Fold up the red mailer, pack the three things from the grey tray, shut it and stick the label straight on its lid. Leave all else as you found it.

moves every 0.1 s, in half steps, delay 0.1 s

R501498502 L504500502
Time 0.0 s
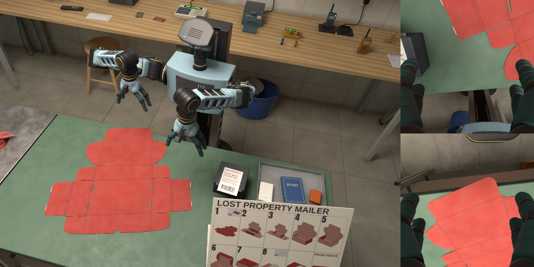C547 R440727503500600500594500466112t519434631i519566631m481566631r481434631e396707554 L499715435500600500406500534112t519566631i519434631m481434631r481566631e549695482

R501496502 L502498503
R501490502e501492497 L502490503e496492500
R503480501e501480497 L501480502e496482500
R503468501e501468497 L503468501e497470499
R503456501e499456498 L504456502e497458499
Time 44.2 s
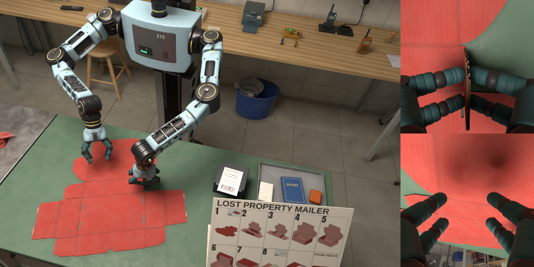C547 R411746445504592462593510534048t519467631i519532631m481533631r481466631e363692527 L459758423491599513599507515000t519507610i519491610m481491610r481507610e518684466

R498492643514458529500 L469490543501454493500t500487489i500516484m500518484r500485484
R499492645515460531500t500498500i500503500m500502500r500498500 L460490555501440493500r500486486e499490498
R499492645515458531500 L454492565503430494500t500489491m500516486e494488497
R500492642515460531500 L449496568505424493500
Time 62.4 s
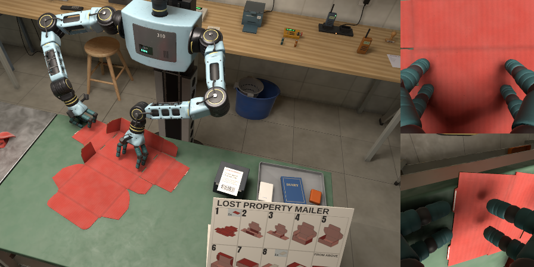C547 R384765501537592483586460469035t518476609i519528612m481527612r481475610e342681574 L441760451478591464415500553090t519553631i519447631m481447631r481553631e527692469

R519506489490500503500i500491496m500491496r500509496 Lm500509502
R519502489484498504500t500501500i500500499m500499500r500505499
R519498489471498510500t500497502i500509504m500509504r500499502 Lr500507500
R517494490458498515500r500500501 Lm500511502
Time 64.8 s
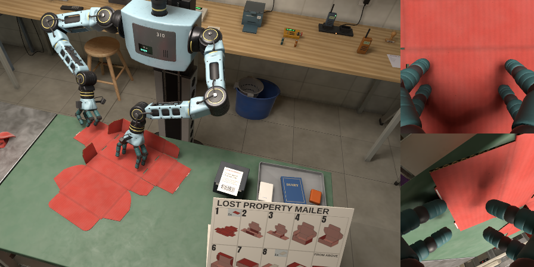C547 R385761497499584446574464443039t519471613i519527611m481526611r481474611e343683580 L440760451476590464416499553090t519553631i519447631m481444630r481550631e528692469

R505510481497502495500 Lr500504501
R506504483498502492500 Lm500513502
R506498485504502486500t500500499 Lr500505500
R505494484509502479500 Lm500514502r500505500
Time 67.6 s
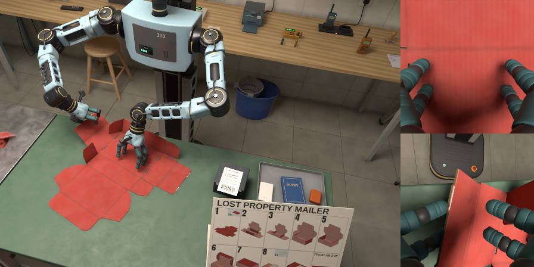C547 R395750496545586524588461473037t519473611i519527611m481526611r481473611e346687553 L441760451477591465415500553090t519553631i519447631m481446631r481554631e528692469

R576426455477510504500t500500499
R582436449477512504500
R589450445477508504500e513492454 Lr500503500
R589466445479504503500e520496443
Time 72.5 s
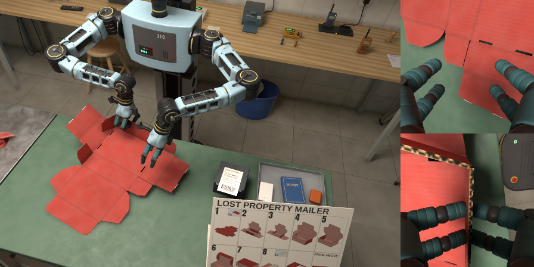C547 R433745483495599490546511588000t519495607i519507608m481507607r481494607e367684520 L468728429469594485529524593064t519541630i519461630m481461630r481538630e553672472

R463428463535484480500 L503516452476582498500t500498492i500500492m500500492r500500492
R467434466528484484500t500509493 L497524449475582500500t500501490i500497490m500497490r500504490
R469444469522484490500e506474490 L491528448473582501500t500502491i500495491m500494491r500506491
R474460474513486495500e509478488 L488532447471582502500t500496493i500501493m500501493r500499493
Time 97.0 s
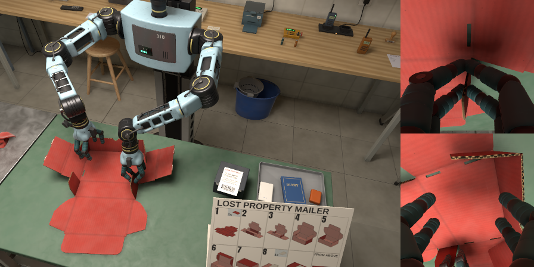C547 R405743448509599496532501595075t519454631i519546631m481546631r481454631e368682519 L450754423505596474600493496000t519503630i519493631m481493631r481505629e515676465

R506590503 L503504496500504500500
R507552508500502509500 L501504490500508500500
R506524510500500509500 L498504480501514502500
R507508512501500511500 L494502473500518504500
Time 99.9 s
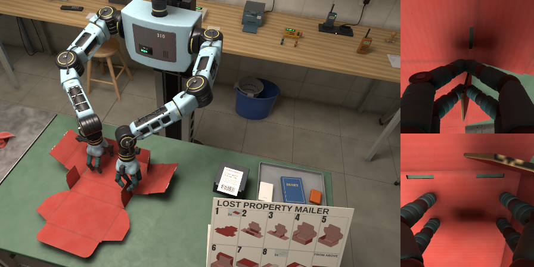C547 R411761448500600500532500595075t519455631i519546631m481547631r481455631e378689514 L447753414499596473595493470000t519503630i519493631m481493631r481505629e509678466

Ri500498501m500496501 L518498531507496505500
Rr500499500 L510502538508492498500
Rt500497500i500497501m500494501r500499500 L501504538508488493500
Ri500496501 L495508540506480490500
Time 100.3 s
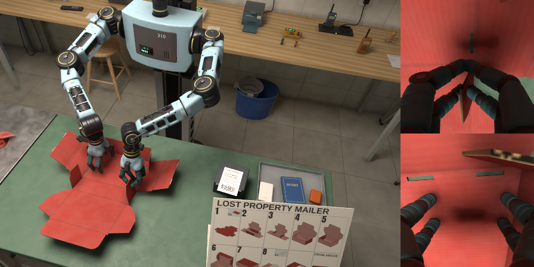C547 R412761447500600499531501595076t518455631i519548631m481548631r481455631e378689514 L449753419497597475596496473000t519503630i519493631m481493631r481505629e515676465

Rt501497500i500495501m500493500r500499500 L488512539507472487500
Rt501503500m500494500r500504500 L484518537508464489500
Rt501509500i500487500m500488500r500512500 L482520533509462492500
Rt500514500i500479500m500481500r500518499 L482522529511464499500
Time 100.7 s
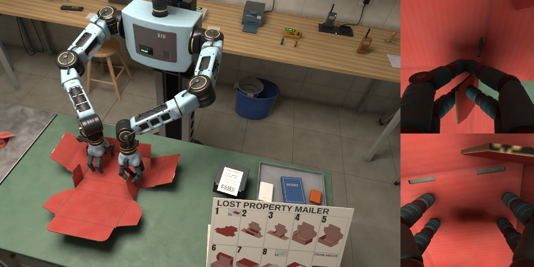C547 R412761447500600500531500595079t518454631i519549631m481548631r481456631e378689514 L448754424507597478599491489000t519503630i519493631m481492631r481505628e511677466

Rt500511500i500481500m500483500r500514500 L485524527512468505500
Rt500506500i500486500m500488500r500508500 L487526526512474509500
Rt500501501i500491501m500494501r500500501 L489528522512480514500
Rt500499501i500495501m500497501r500497501 L492530518512488516500
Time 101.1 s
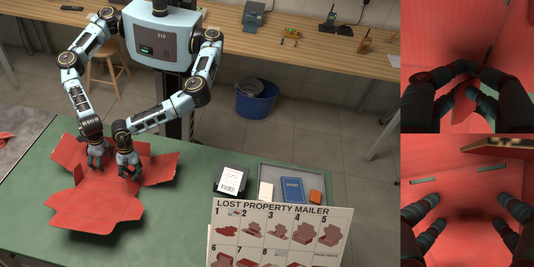C547 R412761447500600499531501595067t518460631i519543630m481542630r481464631e378689514 L447755426509598482599492507000t519503630i519493631m481492631r481505628e507678467

Rt500498501i500497501m500499501r500496501 L495532516512494516500
Rt500498500i500499500m500501500r500495500
Rt500498500i500500501m500502501r500495500
Rt500498500m500503501r500495500 Lr500469480
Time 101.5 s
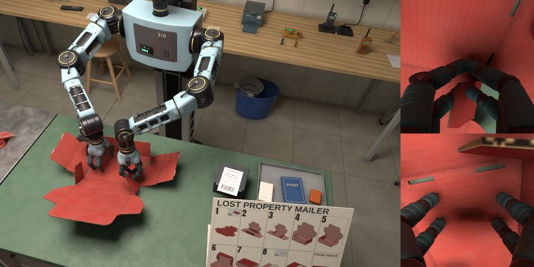C547 R412761448500600499531501595067t518458631i519542630m481540630r481462631e378689514 L447756428505599484599497511000t519503630i519493631m481492631r481506627e510679466

Rt500497500i500501501r500494500
hold
Ri500502500m500504500
R495518498
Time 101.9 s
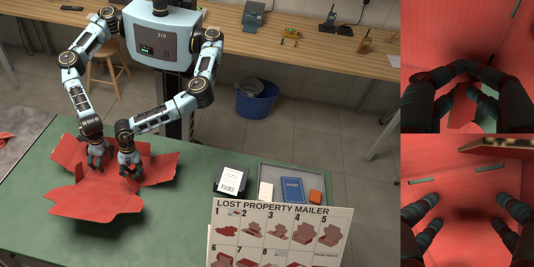C547 R412761448500600500532500595068t518458631i519542631m481540631r481459631e379689514 L447756428505599484599497512000t519503630i519493631m481492631r481506627e510679466

R495500498
R510490501498490497500i500502501
R539486503496472489500m500504501r500498500 Lr500469481
R559490503495464487500
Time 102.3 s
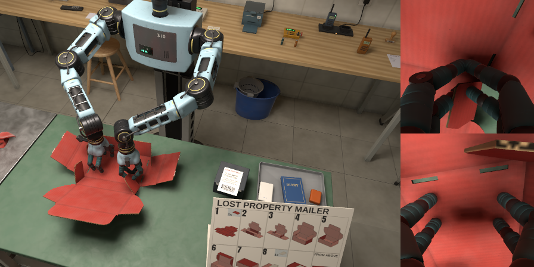C547 R413761448501600499529501596072t518456631i519544631m481543631r481457631e378689514 L446756428505599484599497512000t519503630i519493631m481492631r481506626e510679466

R562500500496472489500t500499500i500502500m500502500r500498500 L498526508
R546516497i500501500
R526532497t500499500i500501500
R509536500 L504516507507512501500
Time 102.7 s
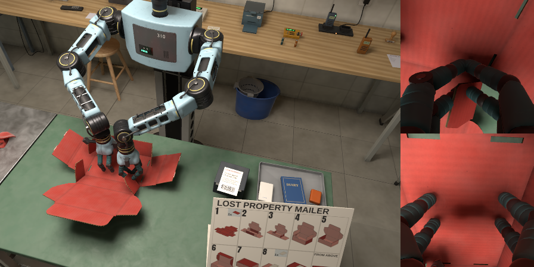C547 R422761448507600498515501599074t518455631i519545631m481545631r481455631e380690514 L446756428505599485599497511000t519503630i519493631m481492631r481506626e510679466

R503534501 L513500507507526487500e496490500
R503532501499500498500 L525490507508536486500
L534488508511536499500
Rt500499501i500499502 L539490508512528514500r500470480
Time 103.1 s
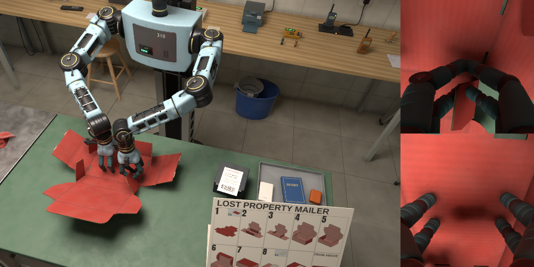C547 R422761448505600498514501599075t519456630i519547630m481545631r481455631e382690513 L449755429510598485599490498000t519503630i519493631m481492631r481504627e509678466

L542496509514522520500
Rt500498501i500497503 L534502511513516518500
Rt500497501 L525508511511512512500r500470479
Ri500497503 L514510513
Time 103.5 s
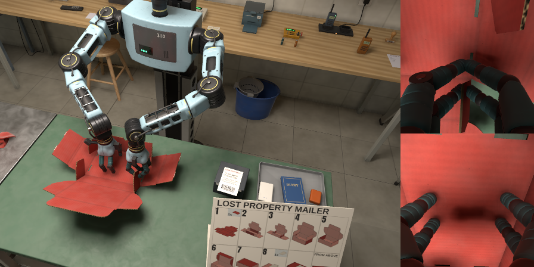C547 R422761448505600498514501599075t519456631i519547630m481545631r481455631e382690513 L454753430498600490599500486000t519503630i519493631m481493631r481505628e521677465

Ri500497503
hold
Rt499497501 L502508503504500500500
Ri500497502
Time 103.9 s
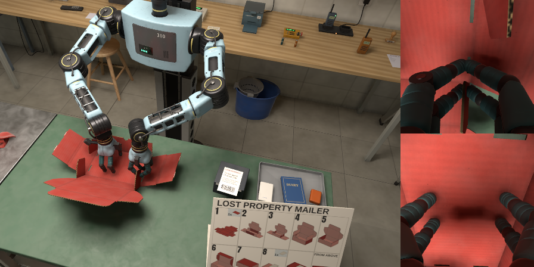C547 R422761448505600499514500599075t519455631i519546631m481545631r481455631e382690512 L455754431496600492599503484000t519503630i519493631m481493631r481505628e524677465

Ri500496502
hold
Rt499496500 L503512505503506498500
L504514507505512497500
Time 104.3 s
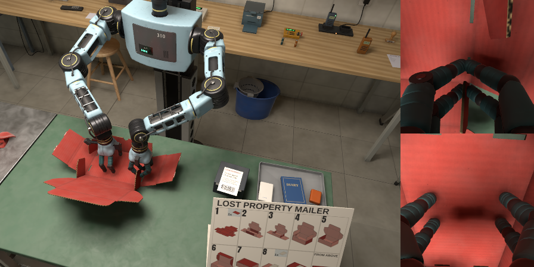C547 R422761448505600499514500599075t519455631i519546631m481545631r481455631e382690512 L455754431496600492599503484000t519503630i519493631m481493631r481505628e524677465

L506518510
L504518511
L502520512505502497500
L501520513505498497500
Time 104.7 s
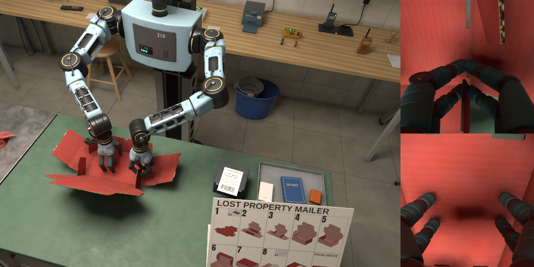C547 R422761448505600499514500599075t518454631i519546631m481545631r481455631e382690512 L456755432496600493598502479000t519503630i519493631m481493631r481505628e525678465

L500520512504496495500
L499520510503496496500
hold
L500514504503498498500
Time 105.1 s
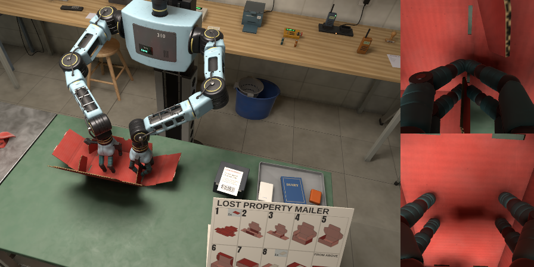C547 R422761448505600499514500599075t518454631i519545631m481545631r481455631e382690512 L456756434498600494598501481000t519503630i519493631m481493631r481505628e524678465

Rt500497500
hold
hold
L499514503506496499500
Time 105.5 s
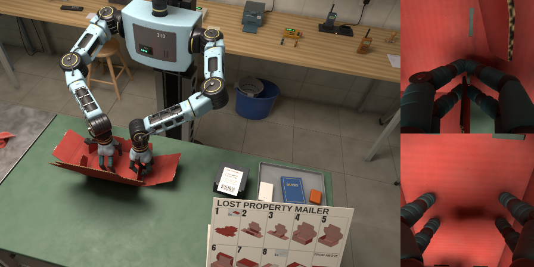C547 R422761448505600499514500599075t519454631i519545631m481545631r481455631e382690512 L456756434498600494598501482000t519503630i519493631m481493631r481505628e524678465

L496516505510492497500
L493520508513488495500
Rt499497500 L491520508516486496500
L491522508514484497500
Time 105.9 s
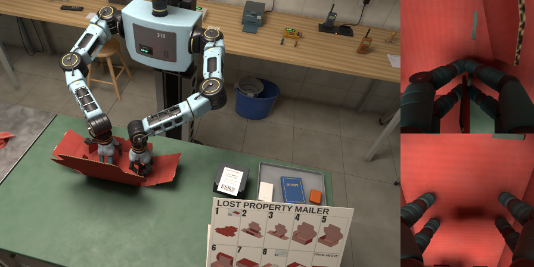C547 R422761448505600499514500599075t519454631i519545631m481545631r481455631e382690512 L455758435499600498599501486000t519503630i519493631m481493631r481505628e522679465

L491520505511482499500
L493520504507486501500
L495518503505490502500
Ri500498501
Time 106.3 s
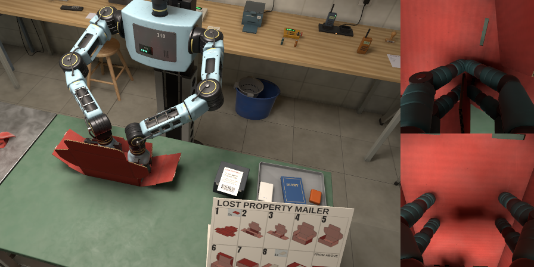C547 R422761448505600499514500599075t519454631i519545631m481545631r481455631e382690512 L454759436499600502600501496000t519503630i519493631m481493631r481505628e520681466

hold
hold
hold
R500490500497504495500t500503497i500496498m500497498r500503498
R497448502498510497500t500512500i500481499m500482499r500518499
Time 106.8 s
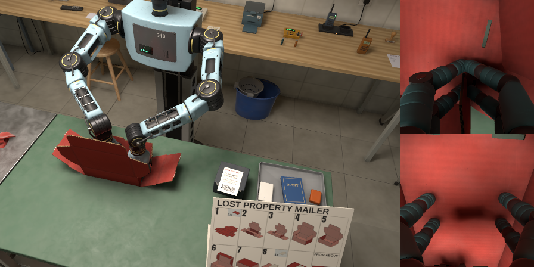C547 R422761448505600499514500599075t519454631i519545631m481545631r481455631e382690512 L454760437498600502600502497000t519503630i519493631m481493631r481505628e520682466

R490410506496530500500t500525498i500466492m500466494r500534493e458456510
R480388514494550506500t500524497i500466488m500465491r500534490
R471408518496570509500t500517496i500476489m500475491r500525490
R463436516498580508500t500487493i500512488m500514488r500487488
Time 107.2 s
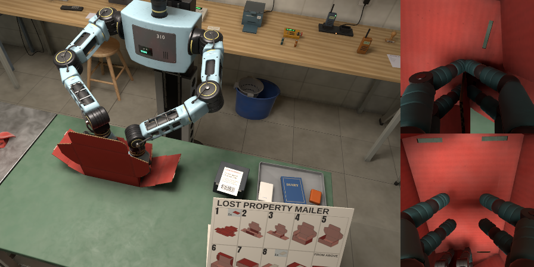C547 R421751448504600497527502596025t519476629i519517625m481517627r481483626e377685514 L453760436499600503600502497000t519503630i519493631m481493631r481505628e520681466

R457464513498586505500t500491486i500517491m500519490r500483489 Lr500469478
R453480510497586504500t500494488i500516494m500516491r500484492
R453492510497586504500t500502491
R454498508497586504500t500501496i500502497m500501496r500499497e484496512
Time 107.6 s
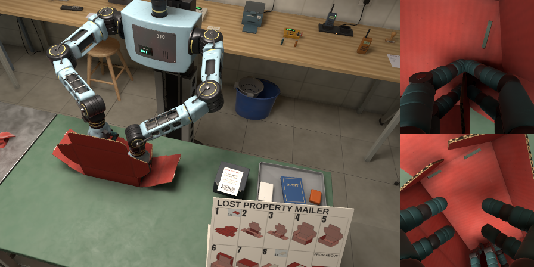C547 R414742450498600494567506574037t519471616i519524613m481526615r481475614e371681516 L453760436499600503600502497000t519503630i519493631m481493631r481505628e520681466

R454502508496586505500t500502497m500499498
R454502508495586503500t500503499i500495498m500495498r500505498
R454502508495586503500t500501499i500500499m500499499r500500499
R454502508497584502500t500504498i500494497m500494497r500506497
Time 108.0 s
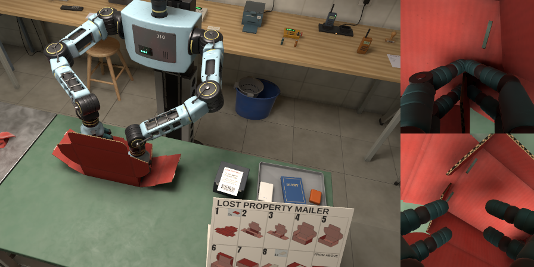C547 R406742451493600494594509534036t519474611i519526611m481526611r481475611e368681519 L453760436499600503600502497000t519503630i519493631m481493631r481505628e520681466

R458502507497576502500t500501498i500500499m500500499r500499499
R464502506497564502500t500505497i500493496m500493496r500507496
R478502506498544501500t500499499i500502500m500502500r500498500
hold
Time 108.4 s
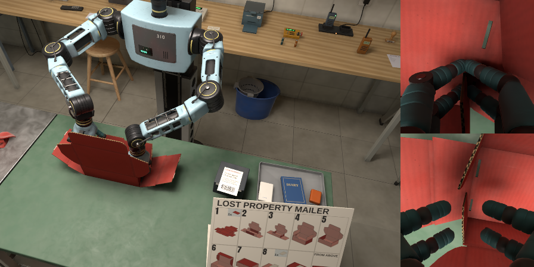C547 R399742452490599495599510490029t519477609i519522609m481522609r481478609e366682521 L453760436499600503600502497000t519503630i519493631m481493631r481505628e520681466

hold
Rt500499501
hold
hold
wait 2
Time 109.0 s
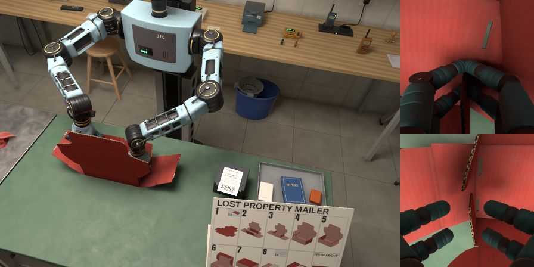C547 R398742452489599496597510480033t519475610i519524609m481524609r481476609e366682521 L453760436499600503600502497000t519503630i519493631m481493631r481505628e520681466

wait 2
R496532505t500501499i500498499m500498499r500502499
R493562504500502500500t500503498i500495498m500495498r500505498
R493582504t500501500i500498500m500498500r500502500e511528499
R497580502t500503499i500496499m500496499r500504499
R503564501t500504501i500496501m500496501r500504501
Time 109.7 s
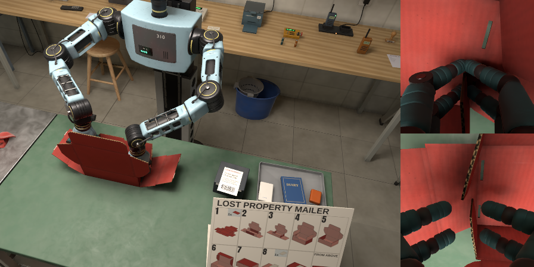C547 R397750453489599497597510479028t519477608i519521608m481521608r481479608e366685521 L453760436499600503600502497000t519503630i519493631m481493631r481505628e520681466

R507546501498500501500t500504501i500496501m500496501
R509526500t500504501i500496501m500496501r500504501
R507512501t500505500i500496500m500495500r500504500
R507504501t500505500i500495500m500495500r500505500
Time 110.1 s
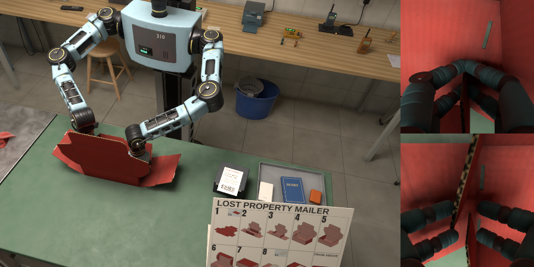C547 R398759452489599496597510479020t519481609i519517609m481517609r481483609e368689521 L453760436499600503600502497000t519503630i519493631m481493631r481505628e520681466

Rt500505500i500495500m500495500r500505500
Rt500505500i500495500m500495500r500505500
Rt500505500i500495500m500495500r500505500
Rt500505500i500495500m500495500r500505500
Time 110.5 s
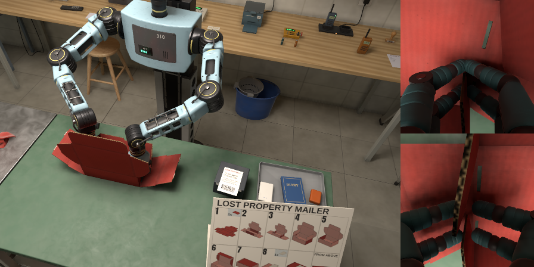C547 R398760452489599496597510479008t519488609i519512609m481512609r481488609e369689520 L453760436499600503600502497000t519503630i519493631m481493631r481505628e520681466

Rt500505500i500495500m500495500r500505500
Ri500495500m500499500r500500501
Rt500502498i500497498m500497498r500503498
Rt500504495i500494494m500493494r500507494
Rt500506494i500492492m500491492r500510492
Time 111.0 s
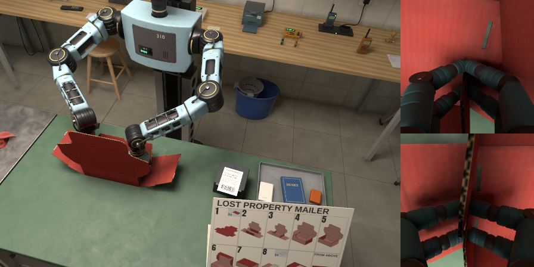C547 R398759452489599496597510479000t519492610i519508610m481508610r481491610e369689520 L453760436499600503600502497000t519503630i519493631m481493631r481505628e520681466

R503502501r500509493 L502504503
R508506498t500505496m500492494r500508494
R514512497i500493495
R518516495
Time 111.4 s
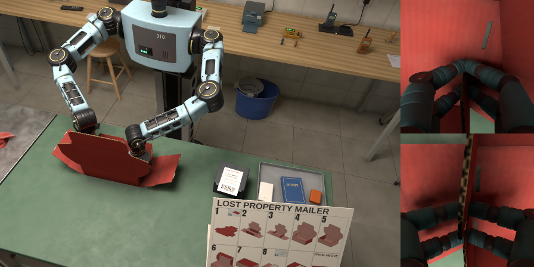C547 R399760452489599496597510479000t519493608i519507608m481507608r481493608e369689520 L454760436499600503600502497000t519503630i519493631m481493631r481505628e520681466

R518520492
R516522491
R511522491
Rt500504498m500494498r500507496
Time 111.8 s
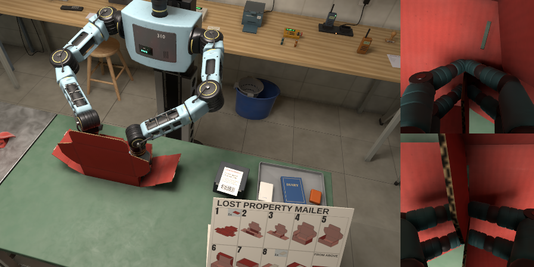C547 R402761451489599495597510479000t519493607i519507607m481506606r481493607e372690519 L454761436499600503600502497000t519503630i519493631m481493631r481505628e520682466

hold
hold
hold
hold
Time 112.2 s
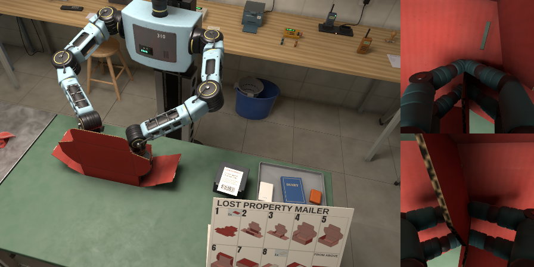C547 R403762450489599495597510479000t519493608i519507607m481506606r481493607e373690518 L454761437499600503600502497000t519503630i519493631m481493631r481505629e520682466

hold
R497516499498498501500
R501518497494496501500
R503522496492496502500
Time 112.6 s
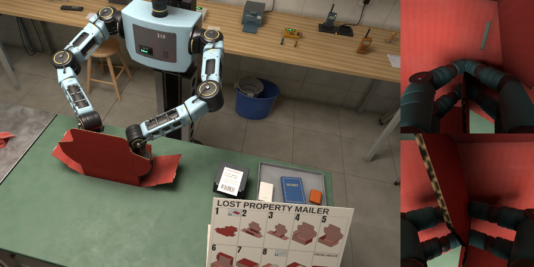C547 R403762450489599495597510479000t519493608i519507607m481506606r481493607e373691518 L454761436499600503600502497000t519503630i519493631m481493631r481505629e520682466

R503522496490498503500
R502520499t500505497m500493496
R500518500
hold
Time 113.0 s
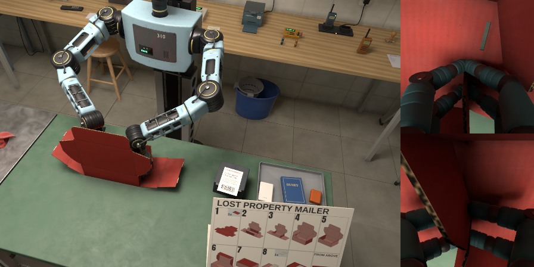C547 R404763450488599489597510480000t519493608i519507607m481507606r481492606e372691519 L454761437499600503600502497000t519503630i519493631m481493631r481505629e520682466

hold
hold
R498518501t500506496i500491494m500491496r500510495 L498496501t500479487i500533477m500533477r500471480
R497520499t500510492i500486488m500486491r500514490 L498490501500502500500t500490494i500520488m500520488r500483490
Rt500510491i500485486m500485489r500516488 L498466501492520507500t500504500i500502498m500502498r500500499e523474496
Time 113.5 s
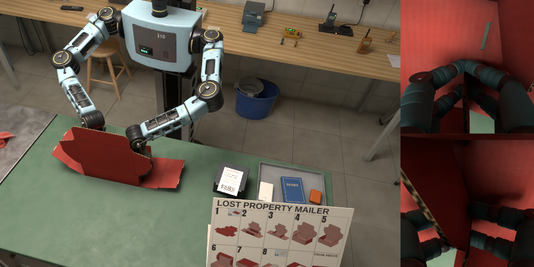C547 R404763449488599488597510480000t519493608i519507607m481506606r481492606e372691519 L454761437499600503600502497000t519503630i519493631m481493631r481506629e520682466

R498522501 L501436502485540513500t500510501i500494500m500494500r500507502
Ri500485487 L514406504484562512500t500521501i500484501m500482500r500518502
L531396506488578507500t500510501i500493501m500490501r500509501
L555414504490602499500t500514500i500485500m500485500r500515500
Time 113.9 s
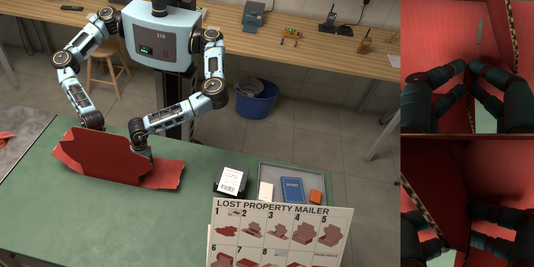C547 R404763449488599488598509480000t519493607i519507607m481506605r481493606e372691519 L454753437494600497598506480010t519514631i519488631m481487631r481514631e526677465

R497522502 L575446499491624496500t500504500i500493500m500494500r500505500e577466510
L585484491490642494500t500514500i500483500m500485500r500514500
L582516486489650492500
L559542487489652492500
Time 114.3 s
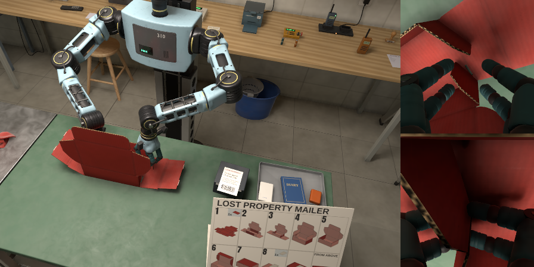C547 R404763449488599488598509480000t518493607i519507607m481506605r481493606e372691519 L464741437492600495566502425036t519527631i519474631m481474631r481526631e538671467

L535558492489642492500e517518506
L505558497493608495500
L485558506495566496500
L458552512497532495500m500491503
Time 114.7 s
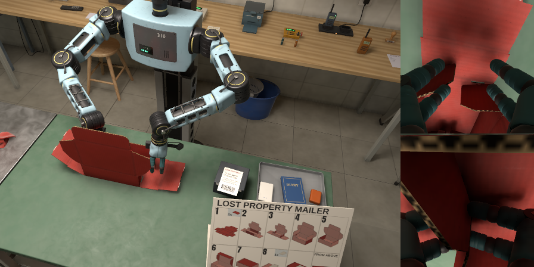C547 R404764449488598487597509480000t519493608i519507608m481506604r481492605e372691519 L472747436491600496493496400053t519535631i519465631m481473629r481535631e543673468

L436544517t500505500i500495500m500478505r500505500
L416524518t500506500i500494500m500478503r500506500
L413510521t500504500m500483501
L421502519t500513500i500485500m500481499r500514500
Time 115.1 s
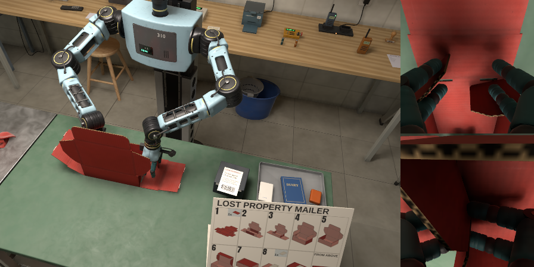C547 R404764449488598487597509480000t519493608i519506607m481506604r481492604e372691519 L464754438493600497479496402061t519539631i519461631m481462632r481538631e535676466

L431500516t500512500i500484499m500490499r500515499
L453500510i500485499m500496499r500515499
Li500490499r500511499
Li500494499r500507499
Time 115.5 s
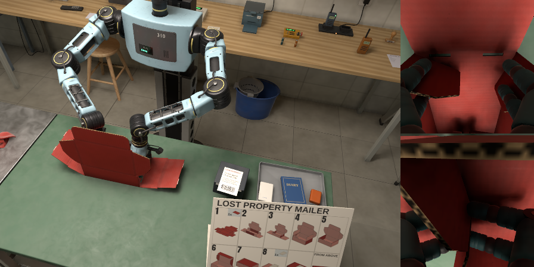C547 R404764449488599487597509480000t519493608i519506607m481506604r481492605e372691519 L452754440493600497479495402087t519551631i519447631m481447631r481551631e525678465

hold
Li500498499r500502499
Lr500501500
Li500499499r500500499
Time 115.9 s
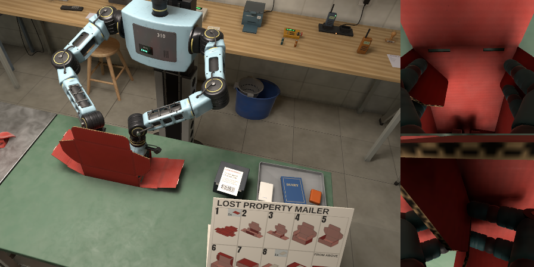C547 R404764449488599487597509480000t519493608i519506607m481506604r481492605e372691519 L451754440493600496479495402091t519552631i519444631m481448631r481556631e525678465

Li500500499r500499500
L490500503r500499500e490496499
L476500507i500501500r500498500e481494499
L465500511
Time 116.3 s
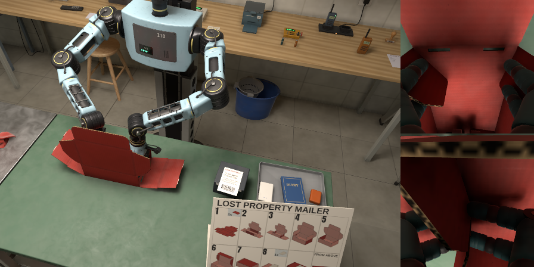C547 R404764449488599488597509480000t519493608i519506607m481506604r481492605e372691519 L451754441492600496479495402090t519552631i519446630m481448631r481555631e524678465

L459498509r500498501
L467488507t500498500i500504501m500506501r500495501
L481466504t500492501i500512501m500516502r500487502
L506438499501490502500t500485500i500522499m500527501r500477500
